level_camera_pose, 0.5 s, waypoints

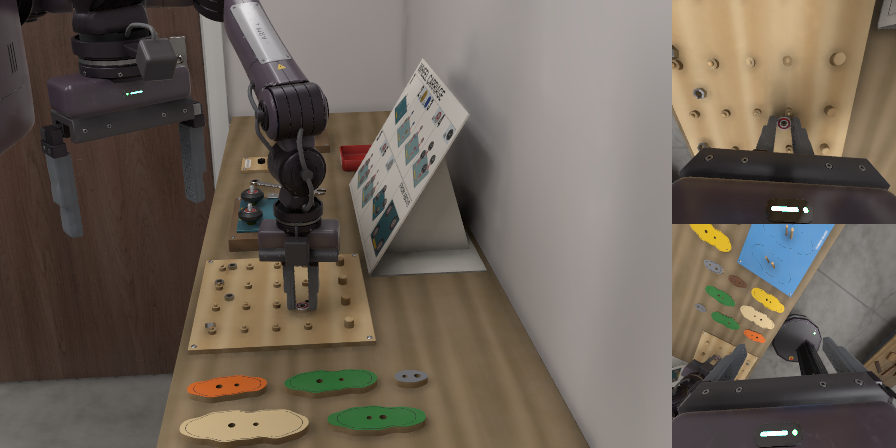R -187 259 660, 0 100 0, -77 0 -64, 110. L -61 554 1010, 0 100 0, 100 0 -6, 21. Base. Camera 571, -1 39 92, 100 2 0
R453565415500600500423500436110 L485638503500600500600500494021 B500500500

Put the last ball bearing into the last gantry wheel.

L484620514500600500600500494015
